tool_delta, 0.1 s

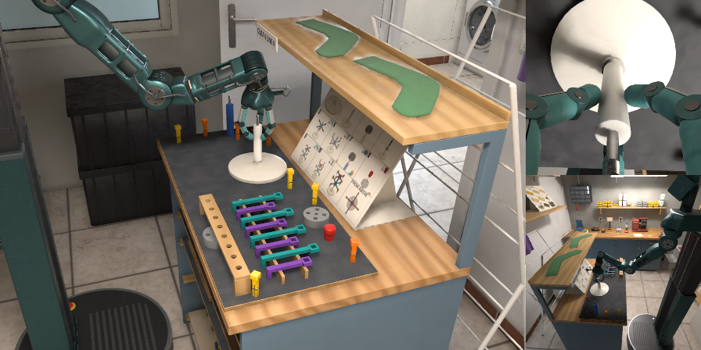R -10 702 1436, 0 100 0, -15 0 -99, 25, tips 0 -21 152, 17 10 152, -18 11 153. Base. Camera 834, 0 51 86, 100 -1 0

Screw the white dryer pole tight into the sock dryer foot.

R501500500500500450497t500502500i498499500m502499500 B500500500
